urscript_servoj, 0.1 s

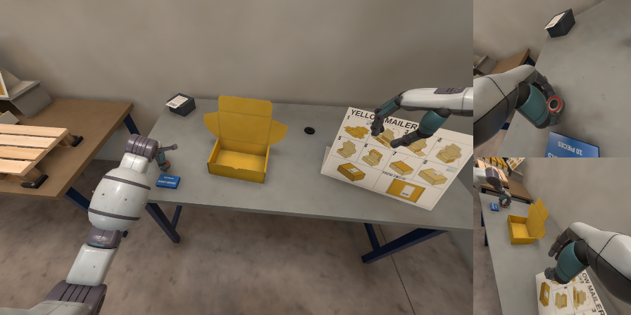R joints 47 92 -29 123 101 -46 -11, 554 -377 1156, 10 9 -99, 76 64 14, 30, tips 21 33 153, 30 83 154, 6 83 155. L joints 26 24 -4 105 4 -82 36, 682 379 822, 0 -1 -100, -88 -48 0, 41, tips 22 -26 153, 30 -91 154, 6 -85 154. Torso joints 525. Base. Head 3 49. Camera 159 5 1497, 65 4 -76, 6 -100 0
servoj([0.8249, 1.6102, -0.5092, 2.1474, 1.7621, -0.8086, -0.1945]) # right
rq_move(190) # right
set_thumb([0.021, 0.033, 0.153]) # right
set_index([0.030, 0.083, 0.154]) # right
set_middle([0.006, 0.083, 0.155]) # right
servoj([0.4599, 0.4175, -0.0718, 1.8241, 0.0728, -1.4242, 0.6297]) # left
rq_move(167) # left
set_thumb([0.022, -0.026, 0.153]) # left
set_index([0.030, -0.091, 0.154]) # left
set_middle([0.006, -0.085, 0.154]) # left
set_torso([0.525])
set_base([0.000, 0.000, 0.0000])
set_head([0.0604, 0.8593])

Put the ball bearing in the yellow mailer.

set_thumb([0.022, 0.032, 0.153]) # right
set_index([0.030, 0.083, 0.155]) # right
servoj([0.4621, 0.4183, -0.0710, 1.8282, 0.0743, -1.4307, 0.6286]) # left
rq_move(198) # left
set_thumb([0.024, -0.050, 0.147]) # left
set_index([0.030, -0.076, 0.151]) # left
set_middle([0.007, -0.076, 0.151]) # left
set_base([0.000, 0.000, 0.0002])
